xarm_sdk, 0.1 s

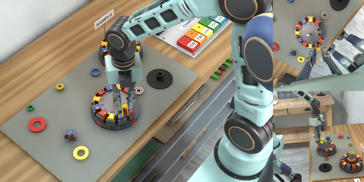R 396 65 132, 0 1 -100, -65 -76 0, 19. Base. Camera -116 623 1106, 41 -49 -77, -77 -64 0
arm.set_servo_cartesian([396.0, 65.4, 131.9, -179.7, 0.3, -40.6])
arm.set_gripper_position(118)
base.move(0.0, 0.0, 0.0)

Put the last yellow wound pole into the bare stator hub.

arm.set_servo_cartesian([399.4, 39.5, 133.0, -180.3, -0.1, -49.6])
arm.set_gripper_position(0)
